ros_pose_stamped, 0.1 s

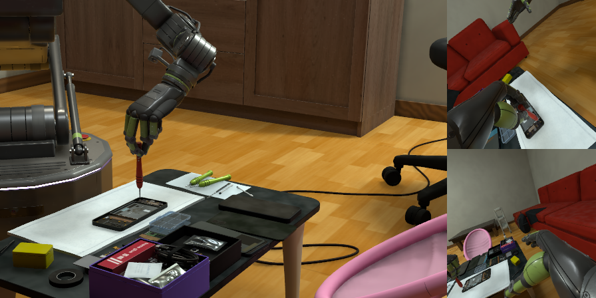R 579 -169 519, 6 86 -50, 97 6 22, 96, tips 15 -12 123, 21 106 124, 4 106 125, -13 107 122, -28 104 102. L 522 264 390, -5 -12 -99, -53 85 -8, 0, tips 14 -40 124, 24 -55 125, 6 -54 125, -11 -43 56, -22 -42 51. Camera 1878 70 796, -93 25 -28, 25 97 2
right_pose: {position: {x: 0.5794, y: -0.1688, z: 0.5192}, orientation: {x: -0.551, y: -0.668, z: -0.407, w: 0.291}}
right_gripper: {position: 0.0960}
right_thumb: {thumb_x: 0.0149, thumb_y: -0.0120, thumb_z: 0.1231}
right_index: {index_x: 0.0211, index_y: 0.1056, index_z: 0.1242}
right_middle: {middle_x: 0.0039, middle_y: 0.1063, middle_z: 0.1253}
right_ring: {ring_x: -0.0125, ring_y: 0.1067, ring_z: 0.1216}
right_little: {little_x: -0.0282, little_y: 0.1043, little_z: 0.1022}
left_pose: {position: {x: 0.5218, y: 0.2639, z: 0.3900}, orientation: {x: 0.272, y: -0.960, z: 0.052, w: 0.041}}
left_gripper: {position: 0.0000}
left_thumb: {thumb_x: 0.0140, thumb_y: -0.0401, thumb_z: 0.1236}
left_index: {index_x: 0.0245, index_y: -0.0553, index_z: 0.1251}
left_middle: {middle_x: 0.0062, middle_y: -0.0542, middle_z: 0.1247}
left_ring: {ring_x: -0.0106, ring_y: -0.0433, ring_z: 0.0559}
left_little: {little_x: -0.0221, little_y: -0.0418, little_z: 0.0511}

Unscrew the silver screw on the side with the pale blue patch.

right_pose: {position: {x: 0.5794, y: -0.1688, z: 0.5191}, orientation: {x: -0.551, y: -0.668, z: -0.407, w: 0.291}}
left_pose: {position: {x: 0.5200, y: 0.2650, z: 0.3882}, orientation: {x: 0.387, y: -0.920, z: 0.057, w: 0.035}}
left_thumb: {thumb_x: 0.0159, thumb_y: -0.0495, thumb_z: 0.1204}
left_index: {index_x: 0.0225, index_y: -0.0498, index_z: 0.1233}
left_middle: {middle_x: 0.0060, middle_y: -0.0501, middle_z: 0.1229}
left_ring: {ring_x: -0.0108, ring_y: -0.0436, ring_z: 0.0555}
left_little: {little_x: -0.0216, little_y: -0.0418, little_z: 0.0511}
